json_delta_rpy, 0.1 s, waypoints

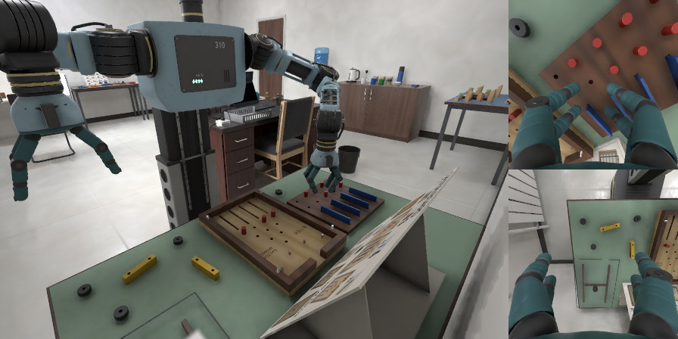R 289 -409 1079, 0 0 -100, 0 100 0, 112, tips 19 -66 131, 19 66 131, -19 66 131, -19 -66 131. L 386 222 856, 0 -1 -100, 60 80 -1, 36, tips 19 26 131, 19 -26 131, -19 -26 131, -19 25 131. Base. Camera 786 -434 1256, -68 61 -41, 67 74 -2

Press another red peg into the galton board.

{"right": {"position": {"x": 0.1, "y": 0.1, "z": 0.0}, "rotation": {"roll": -0.1, "pitch": 0.0, "yaw": 0.0}, "index": {"index_x": 0.0, "index_y": -0.1, "index_z": 0.0}, "ring": {"ring_x": 0.0, "ring_y": 0.1, "ring_z": 0.0}}, "left": {"position": {"x": 6.3, "y": 39.3, "z": -10.4}, "rotation": {"roll": 0.6, "pitch": -0.2, "yaw": 2.1}, "grip": 0.33, "thumb": {"thumb_x": 0.0, "thumb_y": -0.1, "thumb_z": 0.0}, "index": {"index_x": 0.0, "index_y": 0.3, "index_z": -0.1}, "middle": {"middle_x": 0.0, "middle_y": 1.4, "middle_z": -0.6}, "ring": {"ring_x": 0.0, "ring_y": -0.3, "ring_z": -0.1}}, "base": {"forward": 0.8, "left": 0.1, "turn_left": 0.0}}
